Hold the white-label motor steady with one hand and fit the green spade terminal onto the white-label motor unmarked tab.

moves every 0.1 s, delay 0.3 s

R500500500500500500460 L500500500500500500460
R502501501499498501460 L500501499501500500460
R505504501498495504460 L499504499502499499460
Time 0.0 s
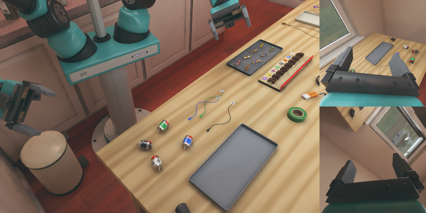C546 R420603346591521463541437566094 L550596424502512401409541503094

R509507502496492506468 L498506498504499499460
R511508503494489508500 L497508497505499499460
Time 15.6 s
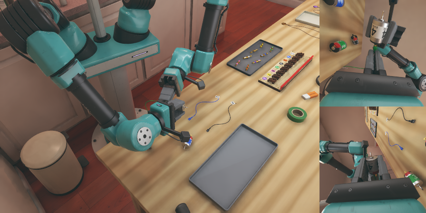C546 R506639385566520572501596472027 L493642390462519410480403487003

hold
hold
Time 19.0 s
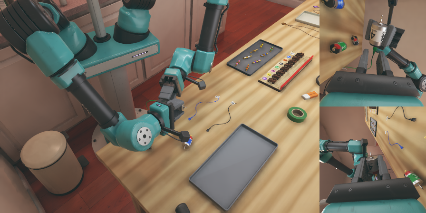C546 R506640385565520573502596472027 L493641390462520409480403487024

hold
L504496509
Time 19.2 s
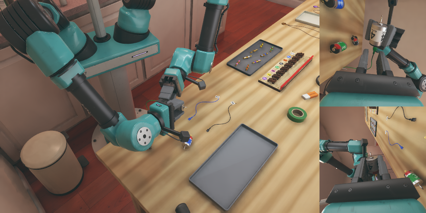C546 R506640385565520573502596472027 L493641390462520409480403487024

L509492519
L512484527
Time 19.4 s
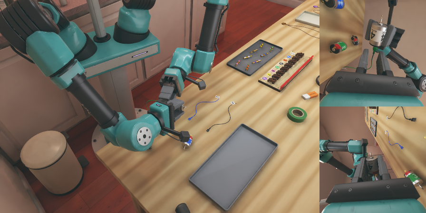C546 R506640385565520573502596472027 L493641390462520409480403487024

L513478529500500501500
R499496499499503501500 L512473527
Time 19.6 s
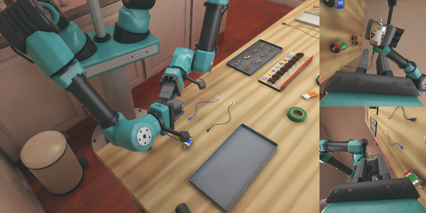C546 R506640385565520573502596472027 L495640393463520409479403487024

R497493496497505501500 L510473522
R495489493495507502500 L507478515
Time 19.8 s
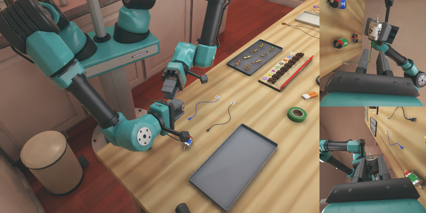C546 R506640385565520573502596472027 L497636399463520409480403487024

R494487491494510503500 L504486509
R493483490491512503500 L502493504
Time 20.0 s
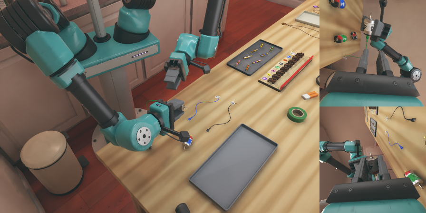C546 R505639385567521571500596471027 L499630405463519409480403487024

R492482489490513504500 L501497501
R491481487489514506500
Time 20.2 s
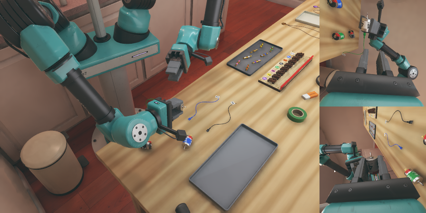C546 R504636383571525566497595467027 L501626408463519409480403487024

R490482487488514506500
R489482487488513506500
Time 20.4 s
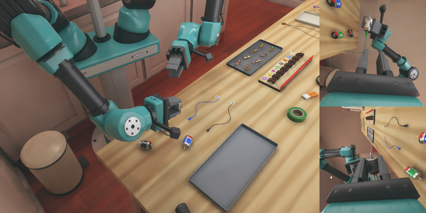C546 R503632380576531557492592461027 L501625408462520409480403487024

R489483487488513507500
R489484486488513508500
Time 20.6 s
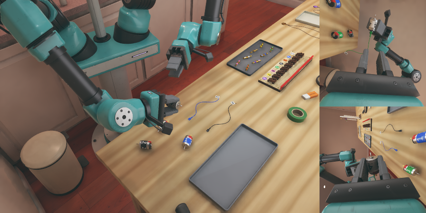C546 R501628377580539546483588455027 L501625408462519409480403487024

R488485486488512509500
R488486486489512510500
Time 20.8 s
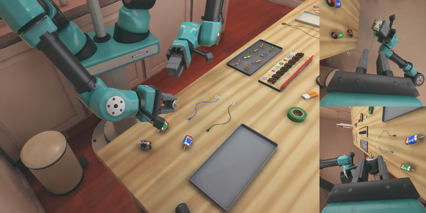C546 R499625374582545534475583449027 L501625408462519409480403487024

R487487486489512510500
R487489486489512511500
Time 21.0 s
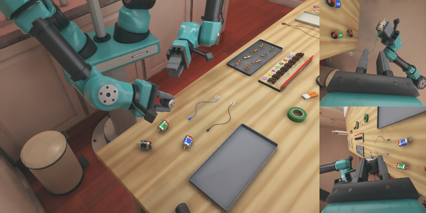C546 R496621371582553521466576445027 L501625408462519409480403487024

R486491486490511512500
R486492486491511512500
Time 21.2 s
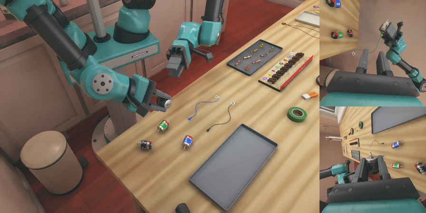C546 R494619368580560509455568442027 L501625408462519409480403487024

R486494485492511513500
R486497486493511514500
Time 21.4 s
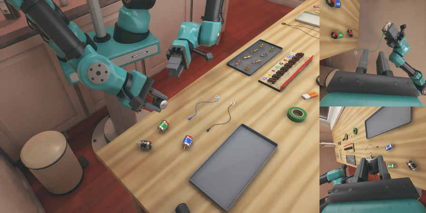C546 R491616365575566497445559441027 L501625408462519409480403487024

R485500485494511515500
R484504486495510516500
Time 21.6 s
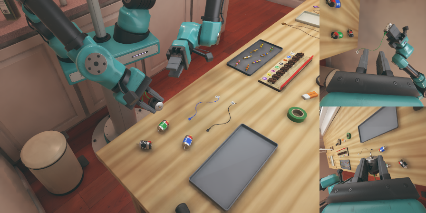C546 R487615362568572486436550442027 L501625408462519409480403487024

R485508487498509516500
R487513487500509516500
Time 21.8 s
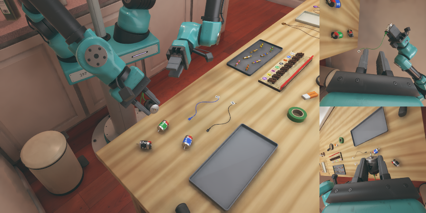C546 R484615358559578477426540446027 L501625408462519409480403487024

R489517487501509516500
R492524487502509516500
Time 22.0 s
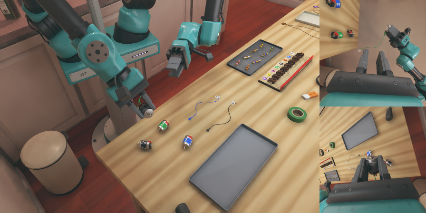C546 R481616355548583470419529450027 L501625408462519409480403487024

R496531486503509516500
R502541486503509515500
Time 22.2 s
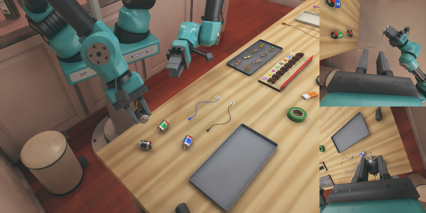C546 R478619352535588468413519455027 L501625408462519409480403487024

R508548486503508513500
R513552487503506509500
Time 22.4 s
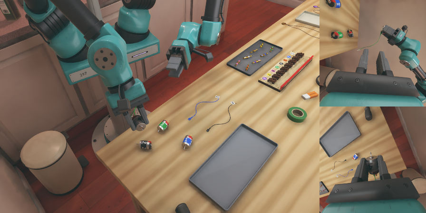C546 R476625349522592467408509462027 L501625408462519409480403487024

R516552489502505506500
R518549491501504504500
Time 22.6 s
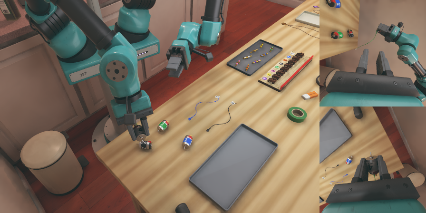C546 R477634346510594468405499468027 L501625408462519409480403487024

R520547492500503502500
R518540493500502501500
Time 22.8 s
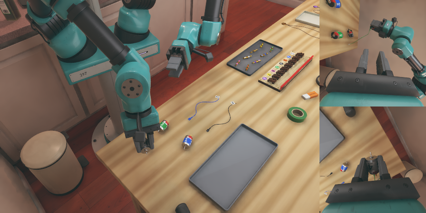C546 R480645344503595470404494472027 L501625408462519409480403487024

R515531495499502500500
R511522497
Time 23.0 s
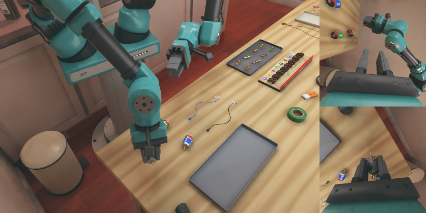C546 R484655342499596470404491475027 L501625408462519409480403487024

R507515498
R503507499500500499500
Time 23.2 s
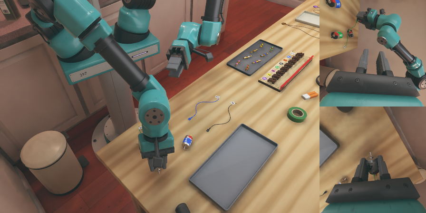C546 R488663341498596470403490476027 L501625408462519409480403487024

R502503500
hold
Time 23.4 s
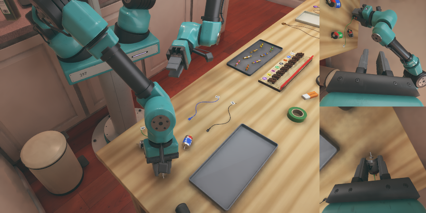C546 R490668340498595470403491477027 L501625408462519409480403487024

hold
hold
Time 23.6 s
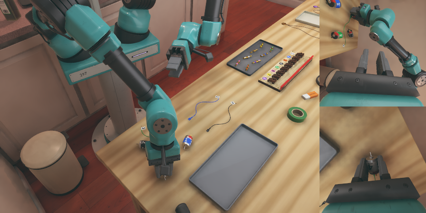C546 R491669340499595470403491477027 L501625408462519409480403487024

R500501500500500500521
hold
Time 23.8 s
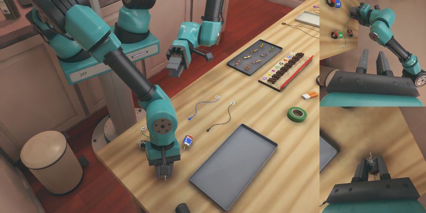C546 R491669340499595470403491477027 L501625408462519409480403487024

hold
hold
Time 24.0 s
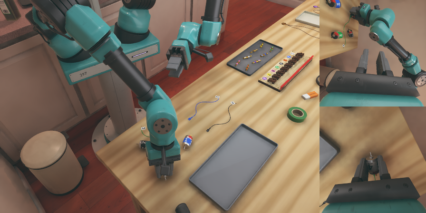C546 R491669340499595470403491477027 L501625408462519409480403487024

hold
hold
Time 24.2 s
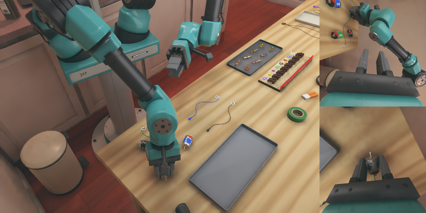C546 R491669340499595470403491477043 L501625408462519409480403487024

R500494502
R500483506
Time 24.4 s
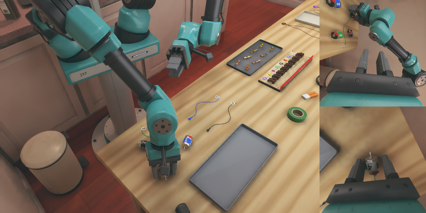C546 R491669340499595470403491477048 L501625408462519409480403487024

R500471511
R500462516
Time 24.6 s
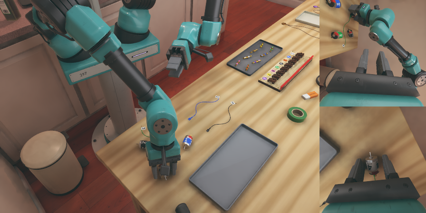C546 R491669340499595470403491477048 L501625408462519409480403487024

R499458519
R498460519
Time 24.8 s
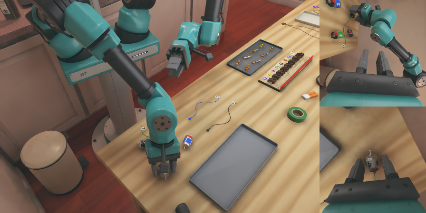C546 R491664342499595470403491477048 L501625408462519409480403487024

R499468516
R500477512
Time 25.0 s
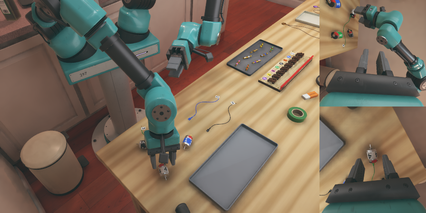C546 R490655346499595469403491477048 L501625408462519409480403487024

R499487507
R499495503
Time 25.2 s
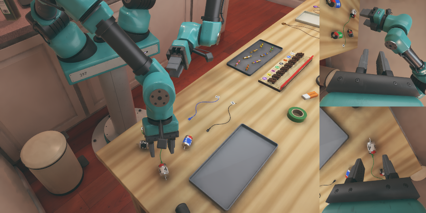C546 R490647350499595469403491477048 L501625408462519409480403487024

R500498501
hold
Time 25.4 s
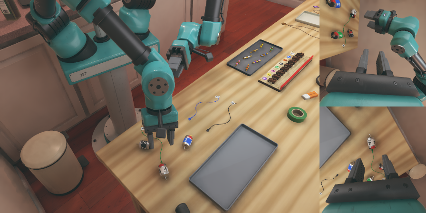C546 R490643352499595470403492477048 L501625408462519409480403487024

hold
hold
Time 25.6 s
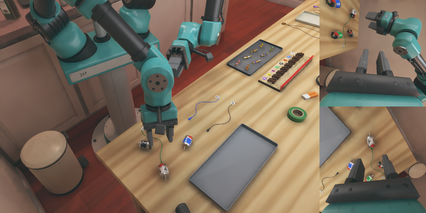C546 R489642353499595470403491477048 L501625408462519409480403487024

hold
hold
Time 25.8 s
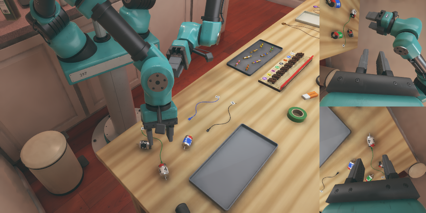C546 R489642353499595470403491477048 L501625408462519409480403487024

hold
hold
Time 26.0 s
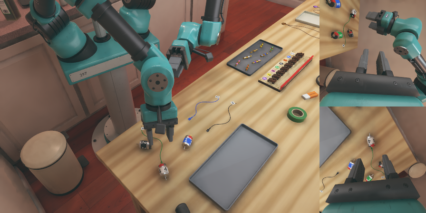C546 R489642353499595470403491477048 L501625408462519409480403487024

hold
hold
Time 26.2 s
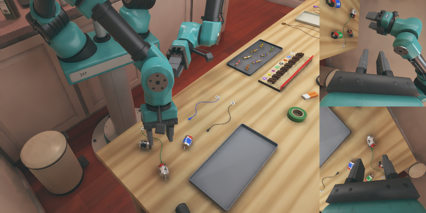C546 R489642353499595470403491477048 L501625408462519409480403487024

hold
hold
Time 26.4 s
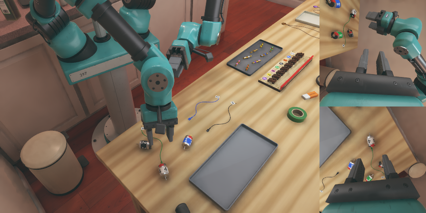C546 R489642353499595470403491477048 L501625408462519409480403487024

done
